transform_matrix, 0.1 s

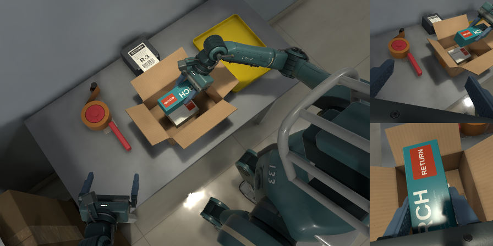R 481 -66 930, 16 60 -78, 97 -25 1, 52. L 433 288 1075, 50 -66 -56, -81 -59 -4, 110. Base. Camera 204 263 1906, 20 -25 -95, -79 -61 -1
right matrix: 0.195 0.967 0.164 0.481 0.760 -0.254 0.599 -0.066 0.621 0.008 -0.784 0.930; gripper: 0.052
left matrix: 0.304 -0.808 0.505 0.433 -0.468 -0.588 -0.659 0.288 0.830 -0.036 -0.557 1.075; gripper: 0.110
base: 0.000 0.000 0.000

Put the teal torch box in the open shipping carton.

right matrix: 0.193 0.967 0.164 0.482 0.759 -0.253 0.599 -0.064 0.621 0.009 -0.783 0.911; gripper: 0.050
left matrix: 0.304 -0.808 0.505 0.433 -0.468 -0.588 -0.660 0.287 0.830 -0.036 -0.557 1.075
